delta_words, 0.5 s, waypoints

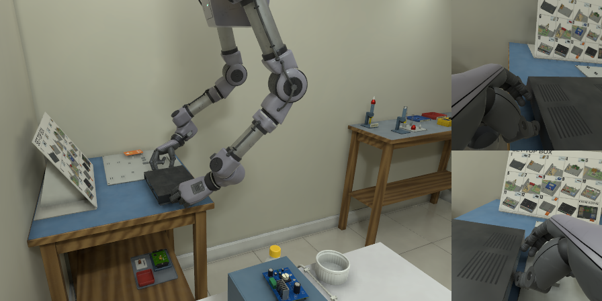R -259 538 1237, 1 83 -56, -93 -20 -30, 36, tips 15 22 124, 23 73 126, 5 72 125, -11 40 66, -27 37 59. L -149 540 1007, -39 71 59, 85 3 53, 36, tips 15 -22 124, 23 -74 126, 5 -72 125, -11 -40 66, -27 -38 60. Base. Camera 566, 0 34 94, 100 -1 0

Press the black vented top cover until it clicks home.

R right 5 down 3 near 2 tipnear 1 tipleft 1 open 1t503499500i500499500m500500500r500500500l500500500 L down 3 away 5 tipleft 1 open 2t500502501i500500500m500500500r500500500l500500500 B500500500
